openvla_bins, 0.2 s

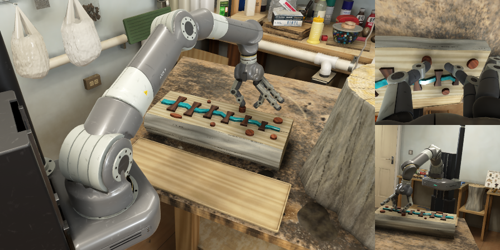R 252 -92 1249, 12 85 52, 89 13 -43, 33, tips 0 -29 176, 30 119 162, 0 27 178, -30 120 161. Base. Camera 794, 0 -82 -57

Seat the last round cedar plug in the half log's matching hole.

129 134 131 127 129 127 57 128 128 128 128 128 128 128 128 128 128 128 128 128 128 128
